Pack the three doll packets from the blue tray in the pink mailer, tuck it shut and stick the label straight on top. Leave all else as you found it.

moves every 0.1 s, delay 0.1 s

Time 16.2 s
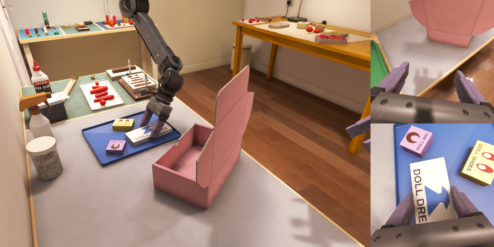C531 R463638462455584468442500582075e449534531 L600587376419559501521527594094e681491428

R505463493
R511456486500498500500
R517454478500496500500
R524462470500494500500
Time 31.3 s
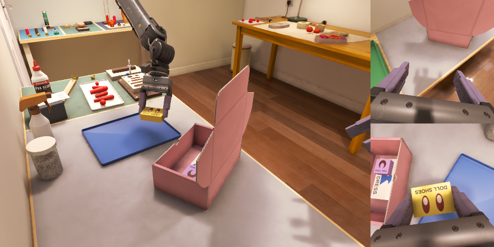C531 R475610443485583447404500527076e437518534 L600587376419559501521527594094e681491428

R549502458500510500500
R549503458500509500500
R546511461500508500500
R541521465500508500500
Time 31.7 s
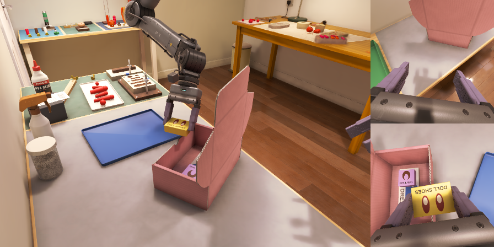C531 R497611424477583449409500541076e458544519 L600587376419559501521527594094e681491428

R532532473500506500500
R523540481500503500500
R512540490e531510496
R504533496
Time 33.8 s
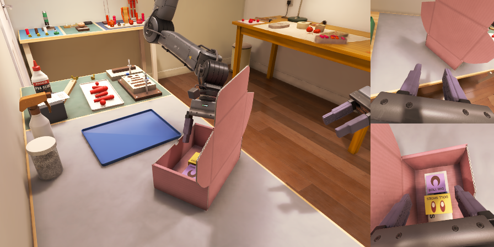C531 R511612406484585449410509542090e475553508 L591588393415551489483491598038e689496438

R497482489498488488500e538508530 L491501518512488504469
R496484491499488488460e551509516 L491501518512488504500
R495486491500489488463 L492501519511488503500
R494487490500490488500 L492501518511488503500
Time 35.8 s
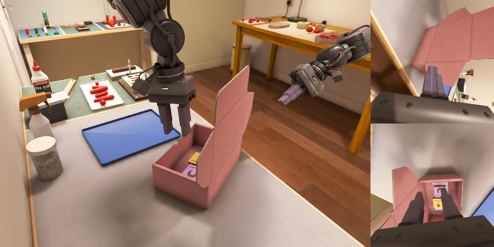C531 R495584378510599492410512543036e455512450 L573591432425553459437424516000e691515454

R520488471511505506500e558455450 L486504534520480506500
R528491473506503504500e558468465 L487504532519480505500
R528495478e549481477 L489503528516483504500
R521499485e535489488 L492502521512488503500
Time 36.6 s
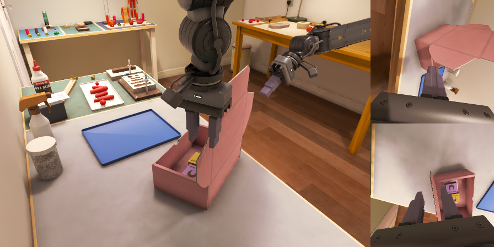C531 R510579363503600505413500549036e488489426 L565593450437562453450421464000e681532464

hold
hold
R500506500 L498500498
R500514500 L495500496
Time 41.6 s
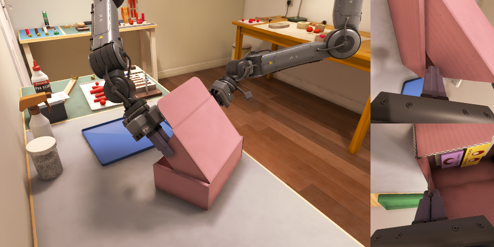C531 R491607389562570465551499586006e438516476 L517614445445561444457421456000e629556470

R500502500 L514492507500505499500
R500503500 L528487509501508498500
R500503500499499499500 L539483508501511498540e551485480
R500504500498499498500 L548485499501514498540e561475473
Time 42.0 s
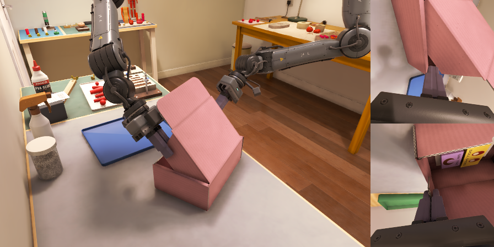C531 R491608389562570464550499586006e439516476 L526609448441563450452422460000e638554468

R500504500498499498500 L551489488501516498540e565465470
R499504500498499499500 L550495474501516498540e560457468
R499504500498499499500 L546501463501516498540e549454468
R499504500498500498500 L534505455501516498540
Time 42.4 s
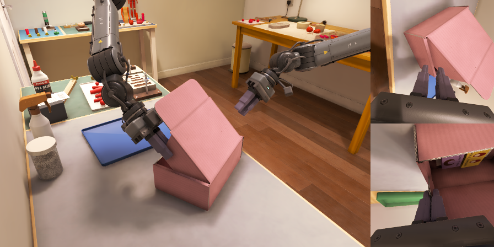C531 R491609389565567463549500587006e439517476 L545605443434565463442424470019e665540455

R499504500499500498500 L521509451502516498540
R498504501499500498500 L500511449502517498540
R498504501499500498500 L484512449502516497532
R499503500499500498500 L472511455501515497500
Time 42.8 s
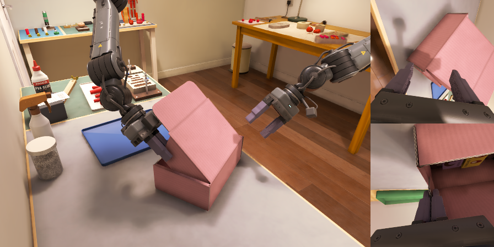C531 R490611389568563462549501587006e440519477 L553609419429568484433427486084e671526442

R499502500 L470510463501513498500
R500502500500500499500 L476507474501509498500
L485505484500505498500
L494503493500503499500
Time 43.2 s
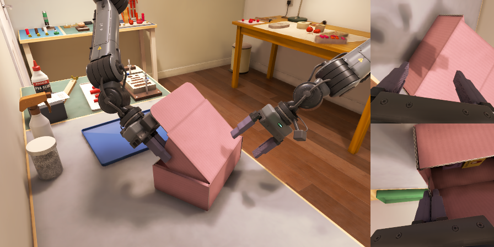C531 R490611389569561461549501587006e441520477 L542613404429570497430429497094e654525429

R501501501500500500500 L499501498500501500500
hold
hold
L496501501
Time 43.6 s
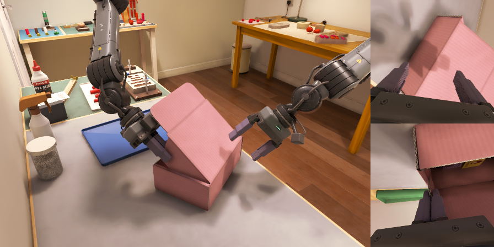C531 R490611389569561461549501587006e441520477 L541613403429571498429429498094e651525428

L490502502500499500500
L483503504e486503498
L480504505500499500500e483504498
L481503505500499500500
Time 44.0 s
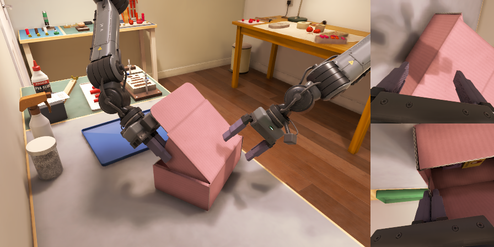C531 R490611389569561461549501587006e441520477 L535614404429571497429429497094e647526428

R500501500500500500518 L485503506
L490501505
R500500500 L494500503
L498500501
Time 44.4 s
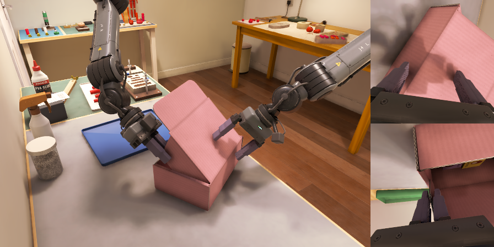C531 R490612389569561461549501587012e441520477 L530615406429571497429429497094e642528428

hold
L500501501
R500500500
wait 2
R494495504
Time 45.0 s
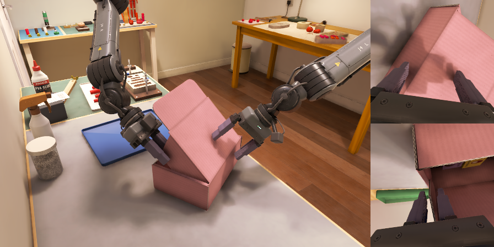C531 R490612389569561461549501587024e441520477 L529615407429570497430429497094e641529428

R487489509
R477481518
R471473526501500501540
R470466535502500504540
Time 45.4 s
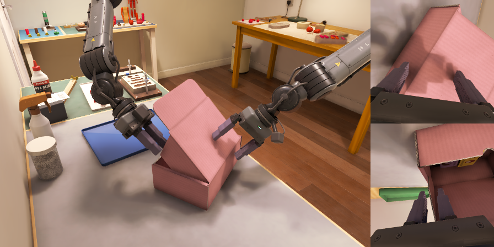C531 R483605395569561461549500587024e436516482 L529615407429570497430429497094e641529428

R475462542504500507540
R488462546506500509540
R503463546507500511530
R520465542507500512500
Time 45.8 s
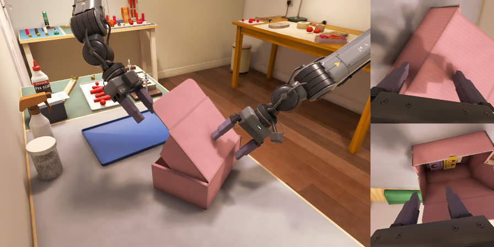C531 R474590411562570464549501587054e424499499 L529615407429570497430429497094e641529428

R533468538508499512500
R539473531507499511500
R539479524506499509500
R530487515505500507500
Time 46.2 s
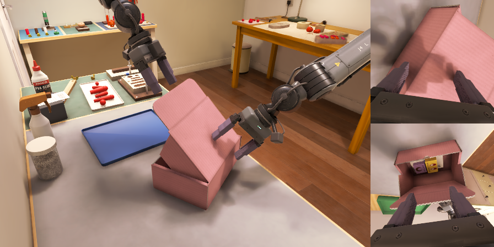C531 R488575429546585474549500587070e420487506 L529615407429570497430429497094e641529428

R520493508503500505500
R510497503
hold
hold
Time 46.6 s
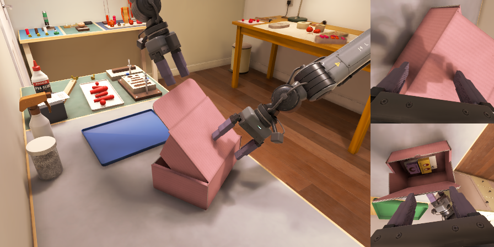C531 R495572432541588477549500587070e421489503 L529615407429571497430429497094e641529428

R502503499
R504505499
R503507499
R500509500
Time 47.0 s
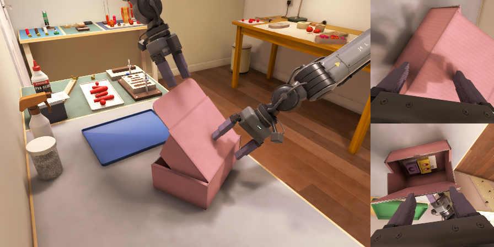C531 R496574432541588477549500587070e421490502 L529615407429571497430429497094e641529428

R496511502
R493513504
R492517505
R491522505
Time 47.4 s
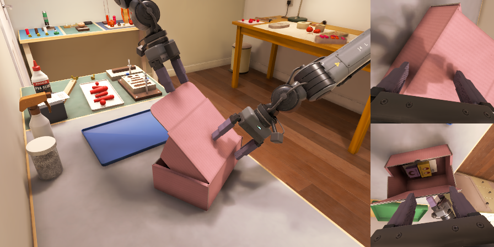C531 R494579433541588477549500587070e421491503 L529615407429571497429429497094e641529428

R494525504
R497528502
R502530500499500497500
R507531497497500495500
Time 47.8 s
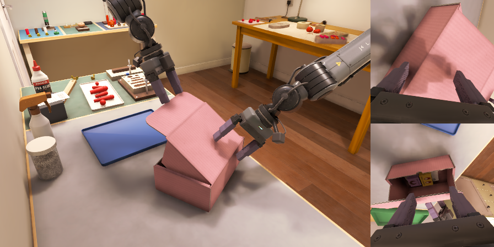C531 R490590435541588477549500587070e422493504 L530616406430572496428430497094e642528427

R511530496496500494500
R512527495496500493500
R514523493496500493500e506517493
R515520492497500494500
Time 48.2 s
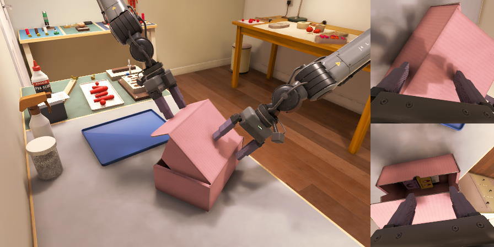C531 R494602433548583473549500587070e424500503 L530615406430571496429430497094e642528427

R515517492497500494500 L498502502
R514515492497500494500 L498504501
R512513493497500495500 L498506502
R511512494497500496500 L498507502500499499500
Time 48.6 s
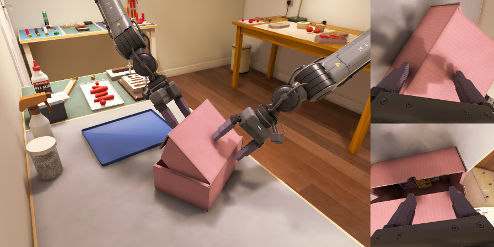C531 R500609430555577469549500587070e427508500 L529616406429571497429429497094e641529428

R508511497498500497500 L499508502501499497500
R505508498499500498500 L498509502501500497500
R501506499 L499509501
R499504501 L499510502500500497500
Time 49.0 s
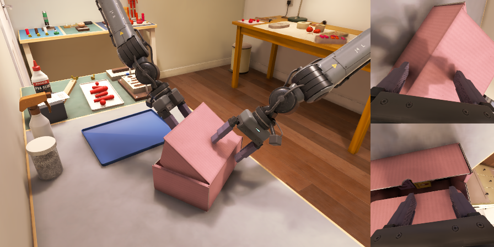C531 R502614429558574467549500587070e429512499 L529618406431573497427431497094e639529428

R497504503 L499511502
R496504503 L499510502500500497500
R497504503501500501500 L499510502501500497500
R497503502 L499510502501499497500
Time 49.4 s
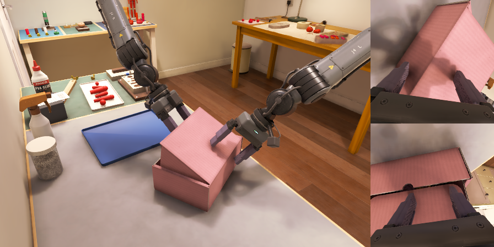C531 R501616430558575467549500587070e429513500 L529620406434575497425434497094e637529427

R496502502501500501500 L499509502500499497500
R495501503501500501500 L499509502
R492497504 L499510502500500498500
R490493506 L500512502
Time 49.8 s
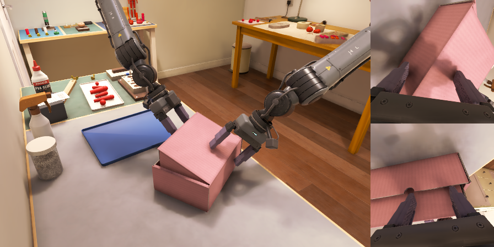C531 R499616431557576468549500587070e429512500 L528622406436576497424436497094e635530427

R487491508 L499512502
R485490509 L501511502
R484489509 L501510501
R485489509 L501509501
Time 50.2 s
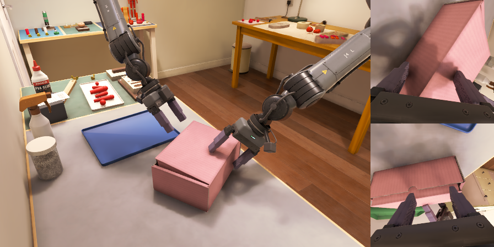C531 R493613434557576468549500587070e426507503 L528625406436577497423436496094e633531428

R486491508 L502507501
R488492507 L502506501
R491494506 L502506501
R493496504
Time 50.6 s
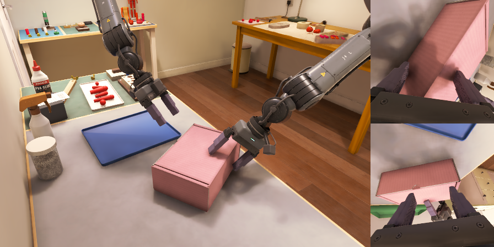C531 R487608437557576468549500587070e424501506 L528628407436577497423436496094e632532429

R497498502
hold
L502504501
R500500500
R499500500500500501484 L502503500
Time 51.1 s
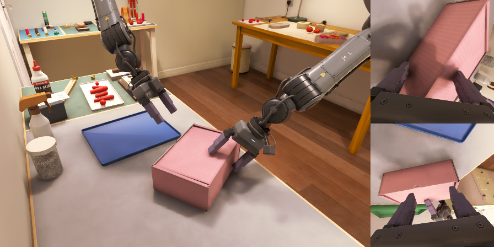C531 R485607438557576468549500587070e423499507 L528628407436577497424436497094e632532429

R496499499499500503500 L505497499
R492498498497501504500 L509489496501499499500
R484497496495503508500 L515477490503495500500
R476496495494504512500 L521469486506490501460
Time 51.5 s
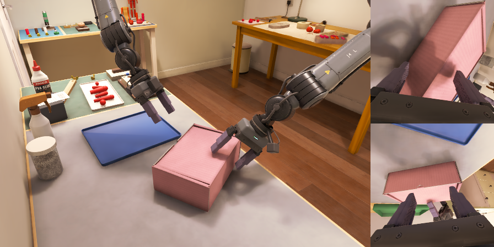C531 R483607437552578465550505586067e423498508 L530624405436577496423436495094e634531428

R472495494492505514500 L529470481511484501460
R469494494491505516500 L535475477514479502460
R468494494491505517500 L538482475516476502500e533490505
R467493493491506516500 L540489474517474502460e529492506
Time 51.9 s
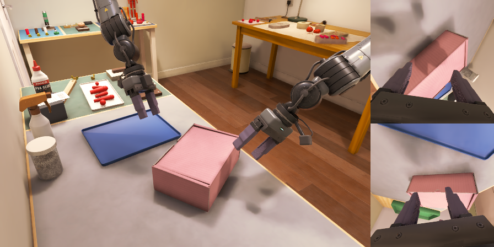C531 R469604434531582452552527581054e421492512 L544612397436577492430438463074e650526428

R468493493491506516500 L541493471517473503469
R468492493491506516500 L543497472517473503500
R468492494491505516500 L544498471517473502500
R467492494491505517500 L543498471517474502500
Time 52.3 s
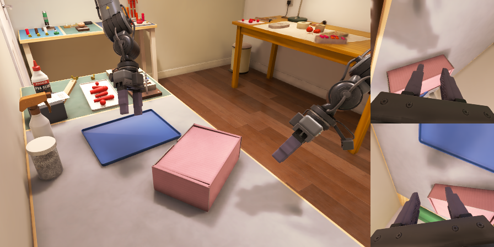C531 R455601431506579439549550571054e421488514 L563609384437577486457451424036e662523432

R467492494491506517500 L543498471517474503500
R468491494490506516500 L543498471517473502500
R469491494490505516500 L543498472517473502500
R468491494491505517500 L542497472517474502500
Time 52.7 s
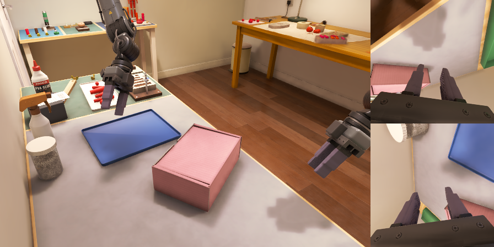C531 R441597429482568429539571558054e421489515 L582608371441579482494473404036e668522435

R471492494492505515500 L540498474516476502500
R475492495492505513500 L534498477514478502500
R482493497494504510500 L525499484510484501500
R489496499497502506500 L516499490506490501500
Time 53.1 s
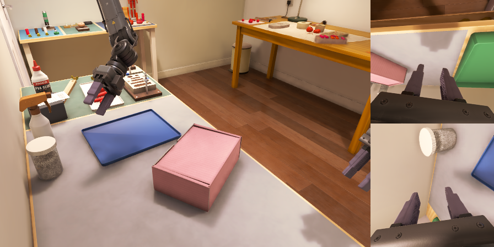C531 R429593426463553424526584547054e422495515 L599607361445581480530496405036e670520435

R494498499498501503500 L507500495
hold
R500500500 L500500500500500499500
hold
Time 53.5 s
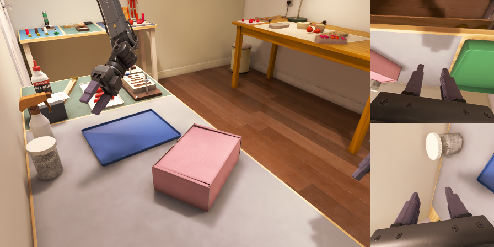C531 R426592426460550423523587544054e423498515 L602607359446582480535500406036e670520434

hold
B500499499
B497496492
B492491478
B487486462
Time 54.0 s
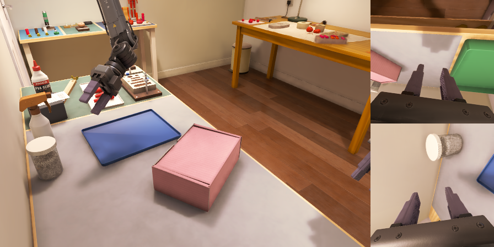C531 R426592427460550423523587544054e422498517 L601607359447582480535500406036e669519434

B483481448
B479478439
B477476434
B477475433
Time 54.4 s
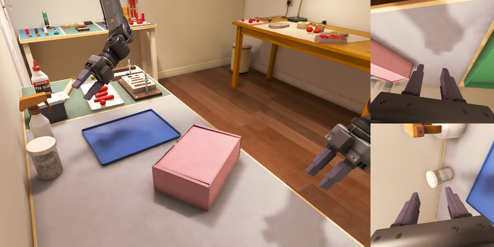C531 R411592453450550429529587541054e419498546 L576607363444582487523500403036e650519428

B478476436
B480479442
B484483453
B489488467
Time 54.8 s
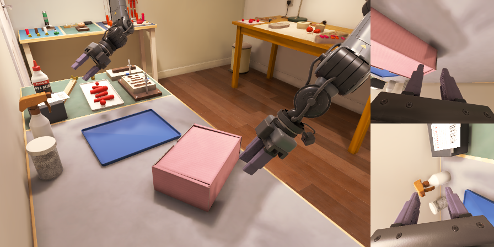C531 R392592502436550442537587534054e421497586 L533607378443582500500500400036e624519425

B494494482
hold
hold
hold
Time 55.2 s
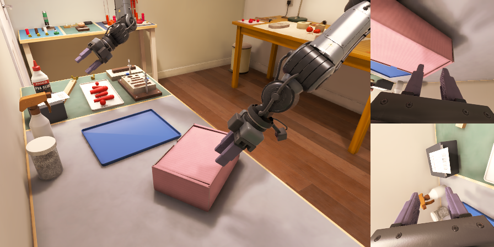C531 R390592518432550446539587531054e423498600 L522607384443582504494500400036e615519425

hold
hold
hold
R496504503
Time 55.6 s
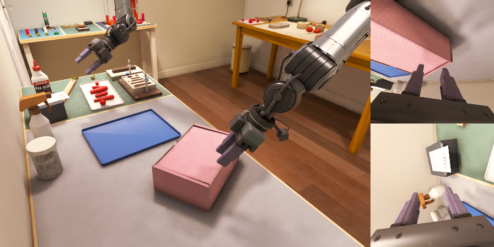C531 R390592517432550446539587531054e423498599 L523607384443582503494500400036e615519424

R490510507
R482520510
R476528511
R474531508
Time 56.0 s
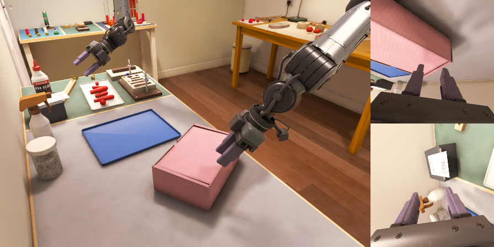C531 R385597520432550446539587531054e424500599 L523607384443582503494500400036e615519425

R474530503
R480523499
R488515498
R495507499
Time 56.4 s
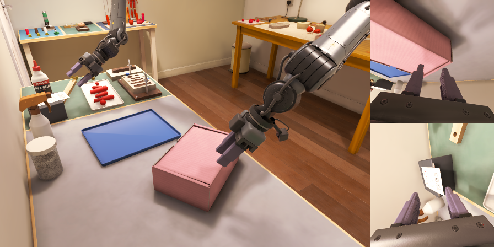C531 R375610521432550446539587531054e426509595 L523607384443582503494500400036e615519425

R499502500
hold
hold
R498503498
R496507496500499500500
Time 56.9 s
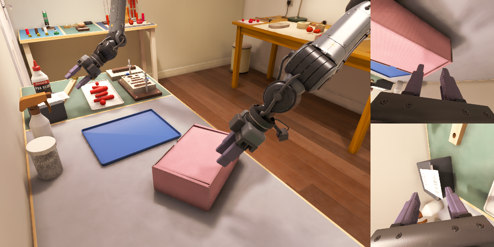C531 R373611521432550446539587531054e426510594 L523607384443582503494500400036e615519425

R492511492
R488514490500499500500
R486512487500499500500
R485508487500499500460
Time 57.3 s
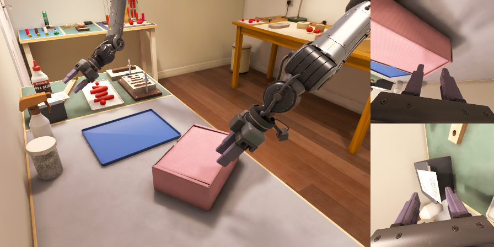C531 R370616518433550445539587531054e427515591 L523607384443582503494500400036e615519425

R487503489500499500460
R491501493501499500460
R496500497
R499500499500500500460
